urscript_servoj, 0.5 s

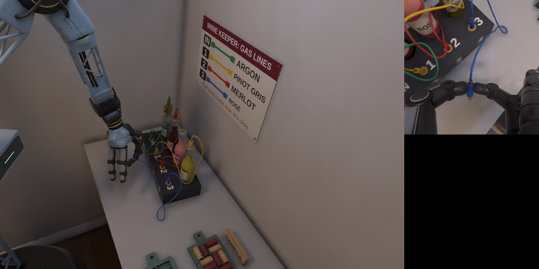R joints -33 41 17 125 -83 32 -121, 509 343 127, 37 -14 -92, -42 -91 -3, 7, tips 0 -18 157, 30 113 167, 0 12 160, -30 106 170. Torso joints 601. Base. Camera 677 -432 942, 10 76 -64, 99 -3 12
servoj([-0.5766, 0.7236, 0.2968, 2.1801, -1.4500, 0.5657, -2.1080])
rq_move(244)
set_thumb([0.000, -0.018, 0.157])
set_index([0.030, 0.113, 0.167])
set_middle([0.000, 0.012, 0.160])
set_ring([-0.030, 0.106, 0.170])
set_torso([0.601])
set_base([0.000, 0.000, 0.0000])

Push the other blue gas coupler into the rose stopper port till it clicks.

servoj([-0.8009, 0.6729, 0.1364, 2.1990, -1.8316, 0.9695, -1.8505])
rq_move(255)
set_thumb([0.000, -0.013, 0.155])
set_index([0.030, 0.115, 0.165])
set_middle([0.000, 0.002, 0.154])
set_ring([-0.030, 0.107, 0.170])
set_base([0.000, 0.000, 0.0002])
